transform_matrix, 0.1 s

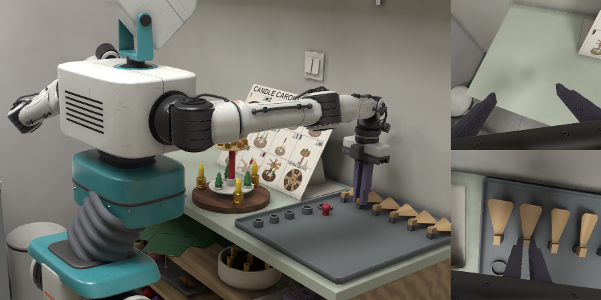R 632 -245 33, -3 1 -100, -10 -99 0, 12. L 371 474 159, 47 17 -87, 34 -94 0, 128. Base. Camera -683 -1168 618, 64 72 -28, 75 -66 2
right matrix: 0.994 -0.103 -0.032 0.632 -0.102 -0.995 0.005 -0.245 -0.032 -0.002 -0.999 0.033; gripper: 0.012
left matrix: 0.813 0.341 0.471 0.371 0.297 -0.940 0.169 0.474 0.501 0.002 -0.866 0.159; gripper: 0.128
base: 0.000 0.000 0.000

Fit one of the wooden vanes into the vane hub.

right matrix: 0.994 -0.102 -0.032 0.632 -0.102 -0.995 0.005 -0.245 -0.033 -0.002 -0.999 0.047; gripper: 0.000
